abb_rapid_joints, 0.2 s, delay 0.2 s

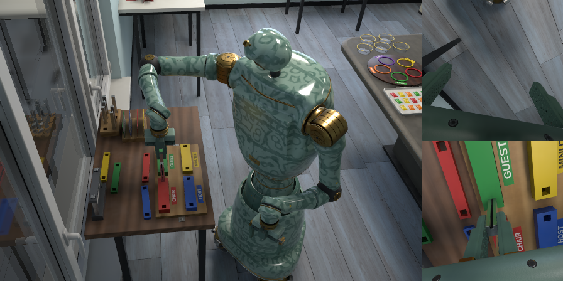R joints 98 52 -92 117 119 -105 43, 450 -222 894, 0 0 -100, -82 57 0, 13. L joints -3 9 -7 124 61 -139 76, 317 234 685, 0 0 -100, -18 98 0, 110. Torso joints 256. Base. Camera 1097 776 2029, -50 -55 -67, -75 66 2
T_ROB_R: MoveAbsJ [97.6,52.2,-92.0,117.2,118.7,-105.1,43.4], vmax, fine, tool0;
T_ROB_R: g_MoveTo 13.3;
T_ROB_L: MoveAbsJ [-3.3,9.1,-7.5,124.5,60.5,-139.4,75.6], vmax, fine, tool0;
T_ROB_L: g_MoveTo 110.0;
Set_torso [256.5];
Set_base [0.0,0.0,0.0];

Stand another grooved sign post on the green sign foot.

T_ROB_R: MoveAbsJ [97.7,52.1,-92.1,117.4,118.9,-105.1,43.6], vmax, fine, tool0;
T_ROB_R: g_MoveTo 28.3;
T_ROB_L: MoveAbsJ [-3.4,9.1,-7.4,124.7,60.6,-139.6,75.7], vmax, fine, tool0;
